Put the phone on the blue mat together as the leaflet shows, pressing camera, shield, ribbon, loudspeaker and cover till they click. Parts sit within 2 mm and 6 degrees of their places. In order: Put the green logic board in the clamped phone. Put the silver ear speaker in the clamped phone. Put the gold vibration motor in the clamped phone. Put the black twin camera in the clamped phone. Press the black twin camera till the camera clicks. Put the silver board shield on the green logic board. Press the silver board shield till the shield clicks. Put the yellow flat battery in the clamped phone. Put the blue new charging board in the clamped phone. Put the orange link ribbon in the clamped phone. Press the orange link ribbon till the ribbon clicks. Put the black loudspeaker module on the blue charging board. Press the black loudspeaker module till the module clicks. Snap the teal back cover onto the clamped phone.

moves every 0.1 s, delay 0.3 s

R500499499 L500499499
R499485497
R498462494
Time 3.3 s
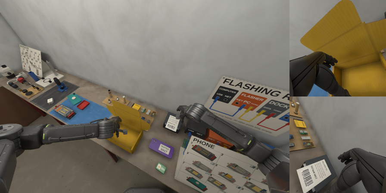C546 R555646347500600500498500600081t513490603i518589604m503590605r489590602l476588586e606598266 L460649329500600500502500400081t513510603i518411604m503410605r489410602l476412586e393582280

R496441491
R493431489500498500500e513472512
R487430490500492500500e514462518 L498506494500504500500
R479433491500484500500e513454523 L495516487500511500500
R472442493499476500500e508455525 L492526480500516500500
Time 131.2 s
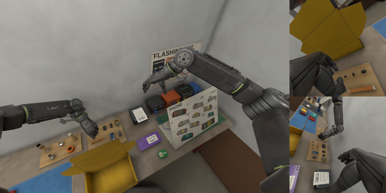C546 R511590344500600500401500515081t513490603i518589604m503590605r489590602l476588586e592564300 L426655320500600499429501571009t514476590i515445591m505464563r492466556l482467550e389564283

L517542505
L505527501502503500500
hold
hold
hold
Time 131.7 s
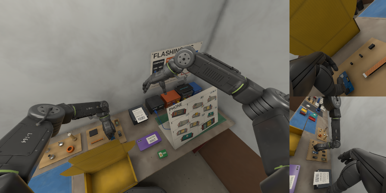C546 R511590344500600500401500515081t513490603i518589604m503590605r489590602l476588586e592564299 L442674327501600499456501590009t514476590i515445591m505464563r492466556l482467550e417582297

hold
hold
hold
hold
L499499498
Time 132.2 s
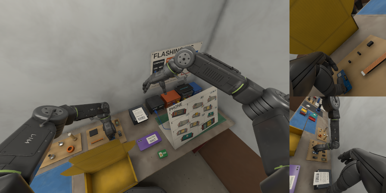C546 R511590344500600500401500515081t513490603i518589604m503590605r489590602l476588586e592564299 L442675328501600500456500590009t514476590i515445591m505464563r492466556l482467550e417582297

hold
L499499499
hold
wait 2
L500510498498500500500
L500520498497500500500
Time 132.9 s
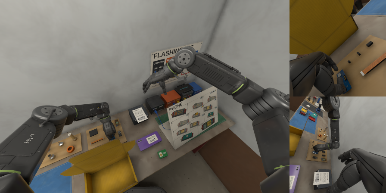C546 R511590344500600500401500515081t513490603i518589604m503590605r489590602l476588586e592564299 L442675328501600500456500590009t514476590i515445591m505464563r492466556l482467550e417582297

L500522497
L501517498
L501509498500500500500
hold
hold
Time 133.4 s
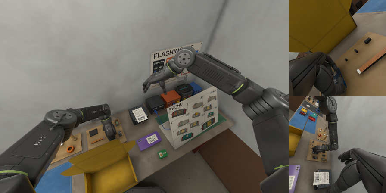C546 R511590344500600500401500515081t513490603i518589604m503590605r489590602l476588586e592564299 L441680327501600497456503590009t514476590i515445591m505464563r492466556l482467550e423588297

hold
hold
hold
hold
Lt500495500i500504500
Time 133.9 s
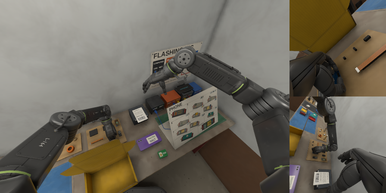C546 R511590344500600500401500515081t513490603i518589604m503590605r489590602l476588586e592564300 L442682327501600497456503590009t514476590i515445591m505464563r492466556l482467550e426590297

hold
Li500505500
Li500505500
Lt500503500i500501500
Lt500500499i500502499m500500498r500500499l500500499
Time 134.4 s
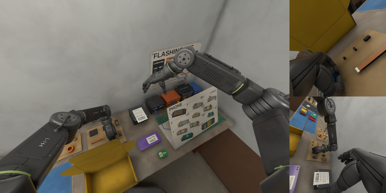C546 R511590344500600500401500515081t513490603i518589604m503590605r489590602l476588586e592564300 L442682327501600497456503590003t514472590i515448591m505464563r492466556l482467550e426590297

Lt501498498i501503498m500500497r500500497l500500498
Lt501496498i501504498
Lm500500497l501500498
Lm500500497r500500498l501500498
Lr500500498
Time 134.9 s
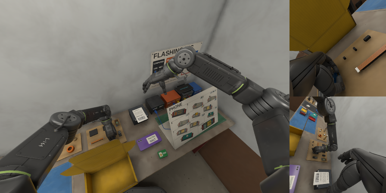C546 R511590344500600500401500515081t513490603i518589604m503590605r489590602l476588586e592564299 L442682327501600497456503590003t515473590i515450591m505464560r492466553l482467549e426590296

Li500504499m500500497r500500498l500500498
Lr500500498
hold
Li501504498m500499499r500499498l500499499
L500496499
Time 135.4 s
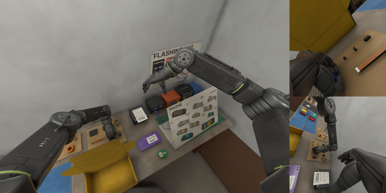C546 R511590344500600500401500515081t513490603i518589604m503590605r489590602l476588586e592564300 L442682327501600497456503590003t515473590i515451591m505464556r492466551l483467546e426590297

L500493499
L500488499
L500483498m500500499r499499499l500499499
L500477498
L500472498
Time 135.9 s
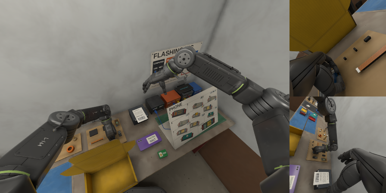C546 R511590344500600500401500515081t513490603i518589604m503590605r489590602l476588586e592564299 L442680327501600497456503590004t515473590i516451591m505463555r492465549l482466545e424589297

L500469498
L499469498e484476503
L499474498e489480503
L500480499
L501488499
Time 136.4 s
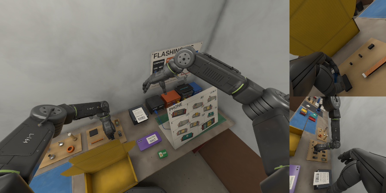C546 R511590344500600500401500515081t513490603i518589604m503590605r489590602l476588586e592564299 L442671327501600498456502590004t515473590i516451591m505463554r491465548l482465544e417581298

hold
hold
hold
L500493498
L500486498
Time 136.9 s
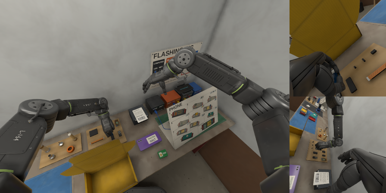C546 R511590344500600500401500515081t513490603i518589604m503590605r489590602l476588586e592564299 L442665327501600497456503590004t515473590i516451591m505463554r491465548l482465544e413575298

L500471499
L499459498
L492449493
L482448486
L468463475
L455484466500500500500
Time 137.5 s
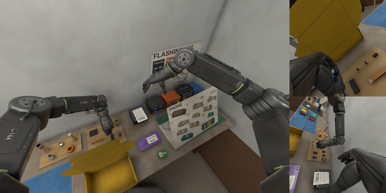C546 R511590344500600500401500515081t513490603i518589604m503590605r489590602l476588586e592564299 L442657327501600498456503590004t515473590i516451591m505463554r491465548l482465544e409569298

L448502460
L444512458500500500500
L444516457
L445517457e472501463
L446516456500500501500e475498463
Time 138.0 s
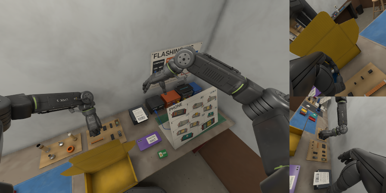C546 R511590344500600500401500515081t513490603i518589604m503590605r489590602l476588586e592564300 L429644318501600498456502590004t515473590i516451591m505463554r491465548l482465544e392559287

L447515456
L449514454
L451513452500500502500
L453511448
L456509446499500503500
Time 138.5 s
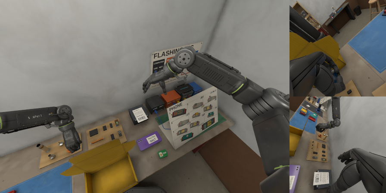C546 R511590344500600500401500515081t513490603i518589604m503590605r489590602l476588586e593564300 L403652298501600499455501590004t515473590i516451591m505463554r491465548l482465544e378559267

L458507444498500503500
L459506444498500504500e490501456
L459506443498500503500e493501456
L459506443498500503500
L459506443498500503500
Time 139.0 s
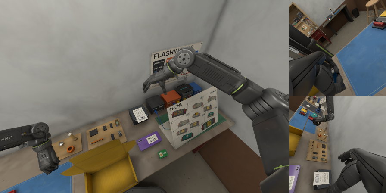C546 R511590344500600500401500515081t513490603i518589604m503590605r489590602l476588586e593564300 L385656279499600498455501589004t515473590i516451591m505463554r491465548l482465544e373559252

L459506443498500504500
L459506443497500504500
L459506443e499493482
L459506443498500503500e499494487
L459506443498500504500e499496492
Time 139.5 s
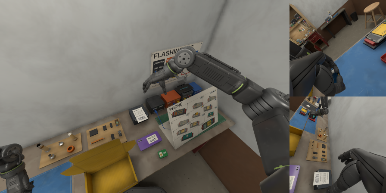C546 R511590344500600500401500515081t513490603i518589604m503590605r489590602l476588586e593564300 L368659255495600496455501589004t515473590i516451591m505463554r491465548l482465544e370558235

L459506443498500504500e499498496
L460507444498500503500e500503503
L462514447498500503500
L465522452498500503500
L476530467499501503500e505535524
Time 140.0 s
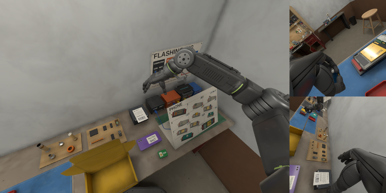C546 R512590344500600500401500515081t513490603i518589604m503590605r489590602l476588586e593564300 L350662232491599493455502589004t515473590i516451591m505463554r491465548l482465544e370556230

L487533483e507540519
L498526494
L502515498
hold
hold
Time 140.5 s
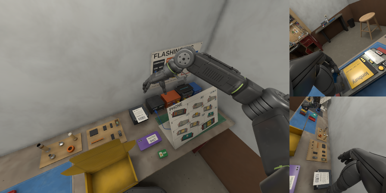C546 R512590344500600500401500515081t513490603i518589604m503590605r489590602l476588586e593564300 L337673214488599490455503589004t515473590i516451591m505463554r491465548l482465544e372569238

hold
hold
hold
hold
L502499499
hold
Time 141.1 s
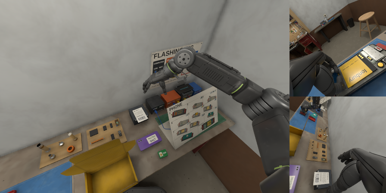C546 R512590344500600500401500515081t513490603i518589604m503590605r489590602l476588586e593565300 L337676214487599491455503589004t515473590i516451591m505463554r491465548l482465544e373571238

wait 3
L501501499500500501500
L502502499500500503500
L502504499500500504500
L502504500500499505500
L502504500500499505500
L502503500500499505500
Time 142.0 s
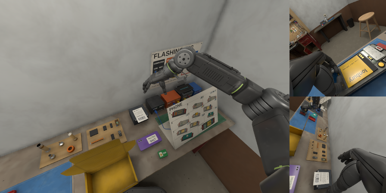C546 R512590344500600500401500515081t513490603i518589604m503590605r489590602l476588586e593565300 L337676214486598490455502589004t515473590i516451591m505463554r491465548l482465544e373571238

L502502499
L501501499
L501501499
hold
L501501499
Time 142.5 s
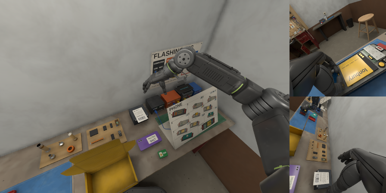C546 R512590344500600500401500515081t513490603i518589604m503590605r489590602l476588586e593565300 L338678214480597490454499589004t515473590i516451591m505463554r491465548l482465544e373571239

L501502499
hold
L501502499
hold
hold
